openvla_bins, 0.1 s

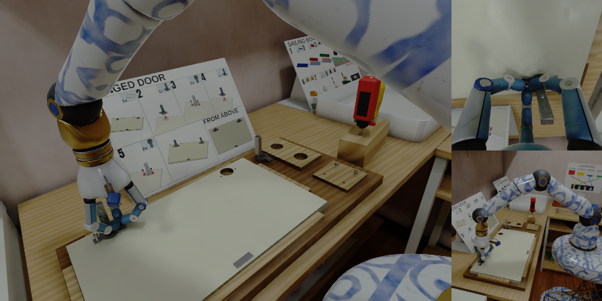R -208 144 534, 9 87 48, -100 10 0, 6, tips 0 -11 132, 10 5 133, -10 6 132. Base. Camera 416, -9 -87 -48

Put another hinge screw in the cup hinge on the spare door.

128 128 128 128 128 128 6 128 128 128 128 128 128 128 128 128 128 128 128
